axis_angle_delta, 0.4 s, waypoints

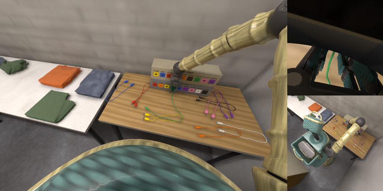R 786 -33 61, 6 0 -100, 8 -100 0, 22. Base. Camera 125 23 702, 62 19 -76, 30 -96 0

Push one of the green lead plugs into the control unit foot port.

position: -1.5 -0.5 0.5; rotation: -0.26 0.92 0.30 2.2
base: 0.0 0.0 0.0
